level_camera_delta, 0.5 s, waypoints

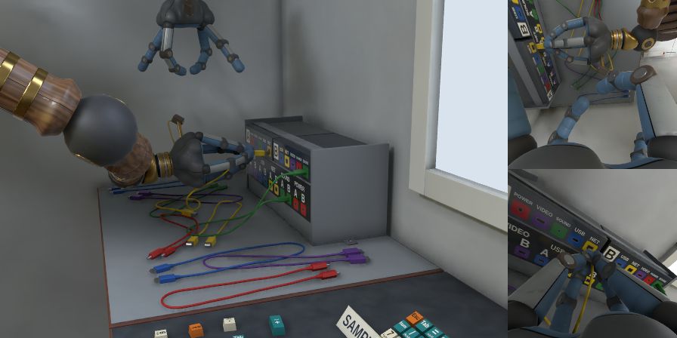R -27 257 1258, 96 -8 27, 28 21 -93, 0, tips 0 -8 181, 6 2 182, 0 11 180, -13 -1 180. L -156 71 1272, 0 100 0, -54 0 -84, 23, tips 0 21 163, 146 0 157, 0 -21 162, -146 0 158. Base. Camera 1209, -1 23 97, 100 3 0

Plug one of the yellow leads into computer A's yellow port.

R510499503500500500500t500514492i479498489m500483490r517501490 L500500500t500500500i500500500m500500500r500500500 B500500500
